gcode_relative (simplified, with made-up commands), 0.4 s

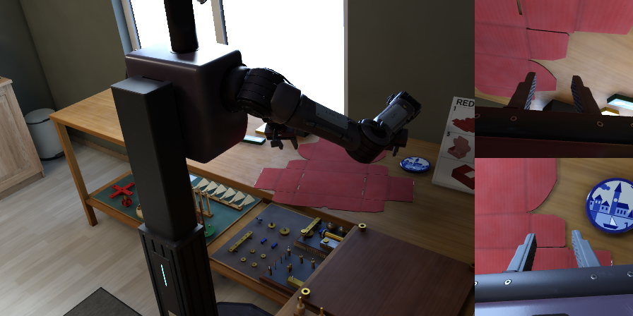R 657 -304 873, 39 27 -88, 41 -91 -10, 48. L 530 24 874, 47 7 -88, -31 94 -10, 48. Base. Camera -709 -894 1723, 63 60 -49, 64 -76 -12

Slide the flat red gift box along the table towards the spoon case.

T1 G91 G1 X4.0 Y2.2 Z-28.9 A0.1 B-0.2 C-0.3 S47.9
T2 G91 G1 X4.6 Y2.2 Z-28.9 A-0.1 B-0.1 C-0.1 S48.0
